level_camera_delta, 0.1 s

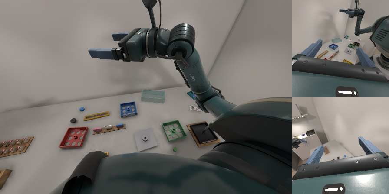R -115 99 321, -95 10 29, 29 -7 96, 110. L -422 203 40, 72 7 69, 69 7 -72, 110. Base. Head -25 45. Camera 534, 0 71 71, 100 0 0

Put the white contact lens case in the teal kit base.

R502524510495505492500 L500500500
